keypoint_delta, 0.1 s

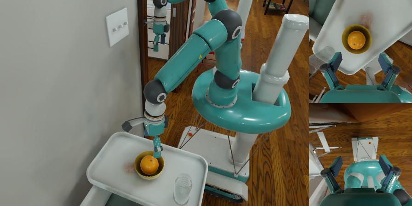R 28 419 996, 0 100 0, 37 0 93, 96. L -8 561 444, -6 100 -6, -32 4 95, 96. Camera 1415, 0 63 78, 100 0 0

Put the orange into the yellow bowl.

R500500500501499500501500500 L510480527501500501501500501
